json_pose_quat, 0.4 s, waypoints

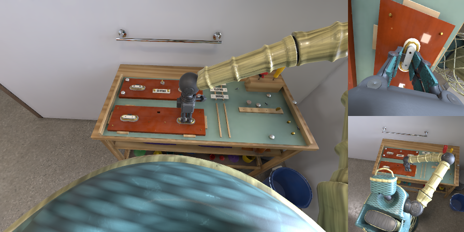R 562 54 55, 1 0 -100, -98 -18 -1, 27. Base. Camera 121 16 700, 55 13 -82, 22 -97 0
{"arm": {"position": [0.562, 0.054, 0.055], "rotation": [0.003, -0.767, 0.641, -0.002], "gripper": 0.027}, "base": [0.000, 0.000, 0.000]}

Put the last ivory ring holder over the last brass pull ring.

{"arm": {"gripper": 0.038}}
